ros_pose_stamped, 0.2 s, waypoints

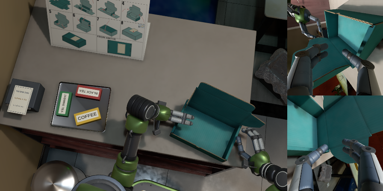R 467 -144 140, 73 61 -31, 49 -16 85, 36, tips 0 -27 145, 12 26 146, -12 26 147. L 460 74 129, 19 -88 -44, 18 47 -86, 36, tips 0 27 146, 12 -26 147, -12 -26 147. Base. Camera 134 137 1365, 28 9 -96, 33 -94 0
right_pose: {position: {x: 0.4673, y: -0.1444, z: 0.1400}, orientation: {x: 0.499, y: 0.636, z: 0.575, w: 0.123}}
right_gripper: {position: 0.0365}
right_thumb: {thumb_x: 0.0000, thumb_y: -0.0275, thumb_z: 0.1454}
right_index: {index_x: 0.0115, index_y: 0.0259, index_z: 0.1464}
right_middle: {middle_x: -0.0115, middle_y: 0.0264, middle_z: 0.1467}
left_pose: {position: {x: 0.4598, y: 0.0737, z: 0.1291}, orientation: {x: 0.031, y: 0.847, z: -0.514, w: 0.129}}
left_gripper: {position: 0.0357}
left_thumb: {thumb_x: 0.0000, thumb_y: 0.0271, thumb_z: 0.1459}
left_index: {index_x: 0.0115, index_y: -0.0257, index_z: 0.1466}
left_middle: {middle_x: -0.0115, middle_y: -0.0257, middle_z: 0.1466}
base: {forward: 0.0000, left: 0.0000, turn_left: 0.000}

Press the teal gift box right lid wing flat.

right_pose: {position: {x: 0.4783, y: -0.1997, z: 0.1435}, orientation: {x: 0.439, y: 0.600, z: 0.656, w: 0.130}}
right_gripper: {position: 0.0361}
right_thumb: {thumb_x: 0.0000, thumb_y: -0.0269, thumb_z: 0.1451}
right_index: {index_x: 0.0115, index_y: 0.0265, index_z: 0.1462}
right_middle: {middle_x: -0.0115, middle_y: 0.0267, middle_z: 0.1469}
left_pose: {position: {x: 0.4591, y: 0.0379, z: 0.1150}, orientation: {x: 0.048, y: 0.890, z: -0.431, w: 0.143}}
left_gripper: {position: 0.0367}
left_thumb: {thumb_x: 0.0000, thumb_y: 0.0270, thumb_z: 0.1460}
left_index: {index_x: 0.0115, index_y: -0.0258, index_z: 0.1466}
left_middle: {middle_x: -0.0115, middle_y: -0.0258, middle_z: 0.1465}
base: {forward: 0.0000, left: 0.0002, turn_left: 0.001}
